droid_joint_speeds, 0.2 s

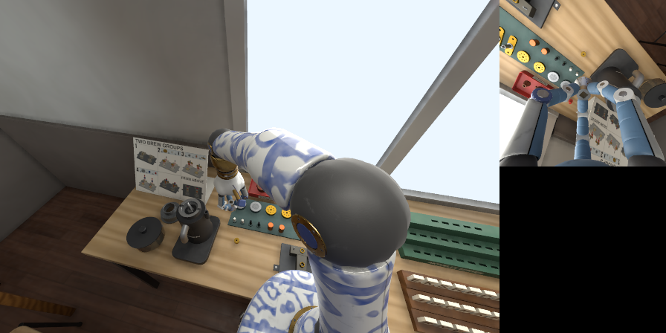R joints -62 16 -17 104 5 60 -57, 346 312 314, 0 -1 -100, -18 98 -1, 16, tips 0 -14 146, 15 9 146, -15 8 146. Torso joints 579. Base. Camera 19 170 845, 68 16 -72, 23 -97 0

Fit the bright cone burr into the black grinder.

[0.00, 0.00, 0.00, 0.00, 0.00, 0.00, 0.00, 0.99, 0.000, 0.000, 0.000, 0.000, 0.000, 0.000, 0.001, -0.005, 0.000, 0.000, -0.004, 0.206, 0.00]
